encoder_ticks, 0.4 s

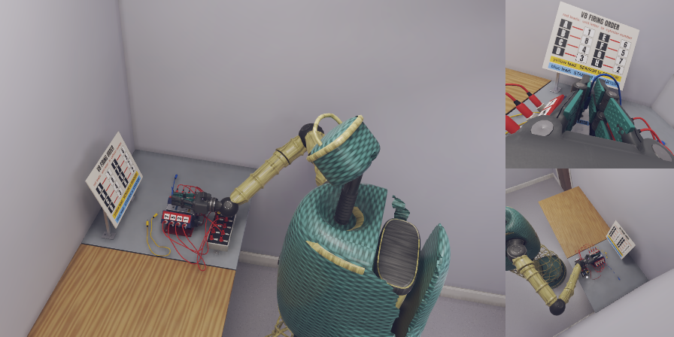R joints 64 67 77 119 -51 53 124, 741 -289 162, 98 21 0, 21 -98 0, 10. Torso joints 751. Base. Camera 56 934 1534, 21 -73 -65, -94 -34 8
2774,2815,2927,3404,1466,2646,3455,10,751,0,0,2048

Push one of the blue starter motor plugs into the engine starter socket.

2769,2809,2924,3395,1457,2650,3463,0,751,0,0,2048
